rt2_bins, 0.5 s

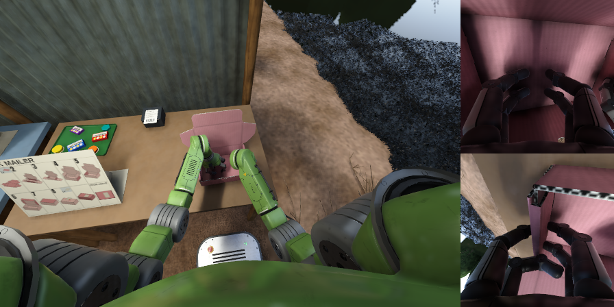R 510 -160 54, 45 -25 -86, -6 95 -31, 8, tips 19 0 140, 18 23 149, -18 16 145, -18 22 94. L 494 3 22, 1 -24 -97, 4 -97 24, 24, tips 19 20 147, 18 -21 147, -18 -20 147, -18 20 146. Base. Camera 95 -10 818, 52 -7 -85, -14 -99 0

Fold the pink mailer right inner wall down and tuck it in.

0 128 128 128 128 128 128 169 128 99 138 128 145 128 128 152 131 128 124 132 128 128 128 128 128 128 203 128 128 128 128 128 128 128 128 128 128 128 128 128 128 128
